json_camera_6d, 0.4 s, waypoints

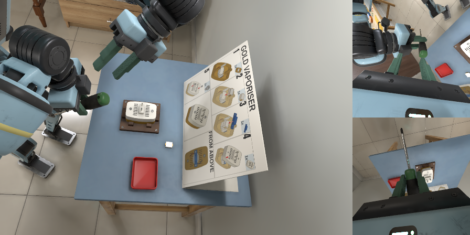R -239 -32 598, -1 41 91, -3 -91 41, 28. L -147 -106 510, -75 58 32, 50 17 85, 46. Camera 758, 18 -46 -87
{"right": {"position": [-0.239, -0.032, 0.598], "rotation": [-1.000, 0.020, -0.023, -0.027, -0.914, 0.406], "gripper": 0.028}, "left": {"position": [-0.147, -0.106, 0.510], "rotation": [-0.437, -0.795, 0.421, 0.501, 0.173, 0.848], "gripper": 0.046}}

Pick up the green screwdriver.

{"right": {"position": [-0.234, -0.036, 0.557], "rotation": [-0.930, 0.356, -0.094, -0.361, -0.832, 0.421], "gripper": 0.000}, "left": {"position": [-0.147, -0.106, 0.510], "rotation": [-0.437, -0.795, 0.420, 0.501, 0.173, 0.848], "gripper": 0.046}}
